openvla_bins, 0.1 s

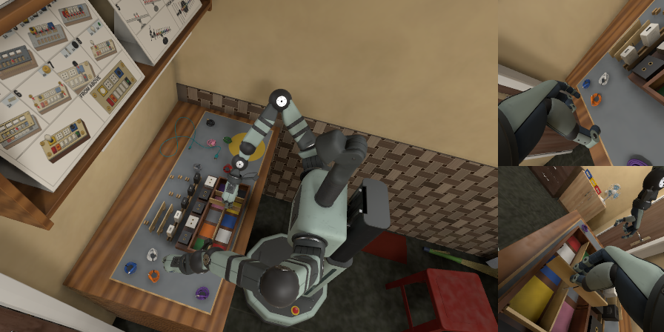R -84 170 1260, -16 64 75, -31 69 -65, 0, tips 13 34 104, 21 43 106, 5 44 106, -8 36 47. L -255 357 1028, -10 57 81, 97 23 -4, 42, tips 13 -2 99, 13 -77 100, 5 -37 62, -8 -34 55. Base. Camera 1224, 10 -58 -81

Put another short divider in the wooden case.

128 129 130 128 128 128 0 128 128 128 128 128 128 128 128 128 128 128 128 128 128 128 128 128 128 131 128 128 128 128 128 128 128 128 128 128 128 128 128 128 128
